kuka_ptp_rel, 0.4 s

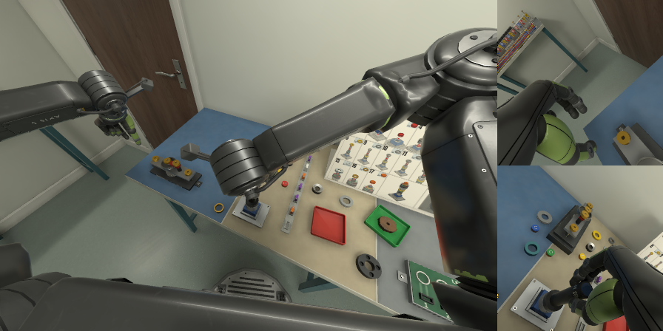R joints 111 5 -99 124 -103 98 -46, 342 25 171, -1 0 -100, 96 -28 -1, 14, tips 13 33 124, 24 60 125, 7 64 125, -10 40 59, -21 40 53. L joints 118 68 -119 106 -118 89 -83, 482 440 174, 0 0 -100, -51 -86 0, 41, tips 15 -19 124, 24 -74 125, 6 -75 125, -10 -40 66, -22 -39 60. Torso joints 431. Base. Head 6 50. Camera 99 11 545, 63 6 -77, 10 -99 0

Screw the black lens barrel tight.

R: PTP_REL {A1 -2.60, A2 -8.60, A3 -0.04, A4 -18.36, A5 19.85, A6 12.43, A7 31.45}
R: GRIP(0.0)
R: SET_middle({middle_x -0.8, middle_y -1.2, middle_z -0.7})
R: SET_ring({ring_x -0.4, ring_y 0.9, ring_z -1.2})
R: SET_little({little_x -0.4, little_y 1.0, little_z -1.4})
L: PTP_REL {A1 0.04, A2 -0.07, A3 0.03, A4 0.04, A5 0.04, A6 0.10, A7 0.05}
L: GRIP(40.5)
